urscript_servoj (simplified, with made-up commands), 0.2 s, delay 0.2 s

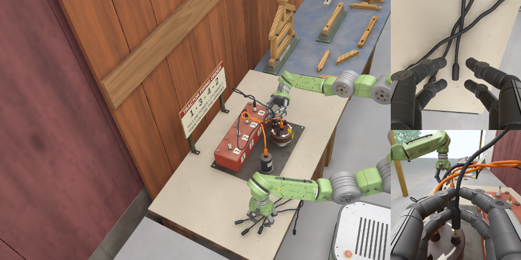R joints 16 28 35 16 136 -134 35, 600 -94 171, 0 100 -1, 100 0 4, 2, tips 19 -6 148, 18 12 148, -18 12 146, -18 -12 146. L joints 23 4 55 50 55 -141 28, 520 382 55, 0 0 -100, -100 6 0, 26, tips 19 21 147, 18 -21 147, -18 -21 147, -18 21 147. Torso joints 685. Base. Camera 271 1082 1423, 38 -57 -73, -90 -39 -16
right: servoj([0.2780, 0.4948, 0.6079, 0.2731, 2.3655, -2.3357, 0.6182])
right: rq_move(251)
right: set_thumb([0.019, -0.006, 0.148])
right: set_index([0.018, 0.012, 0.148])
right: set_middle([-0.018, 0.012, 0.146])
right: set_ring([-0.018, -0.012, 0.146])
left: servoj([0.4007, 0.0705, 0.9590, 0.8810, 0.9556, -2.4575, 0.4948])
left: rq_move(203)
left: set_thumb([0.019, 0.021, 0.147])
left: set_index([0.018, -0.021, 0.147])
left: set_middle([-0.018, -0.021, 0.147])
left: set_ring([-0.018, 0.021, 0.147])
set_torso([0.685])
set_base([0.000, 0.000, 0.0000])

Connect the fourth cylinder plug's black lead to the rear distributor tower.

right: servoj([0.2772, 0.5389, 0.5288, 0.2586, 2.3454, -2.3268, 0.5615])
right: rq_move(255)
right: set_thumb([0.019, 0.025, 0.126])
right: set_index([0.018, -0.032, 0.117])
right: set_middle([-0.018, -0.027, 0.120])
right: set_ring([-0.018, 0.028, 0.120])
left: set_thumb([0.019, 0.021, 0.146])
left: set_middle([-0.018, -0.021, 0.146])
set_base([0.000, 0.000, 0.0001])
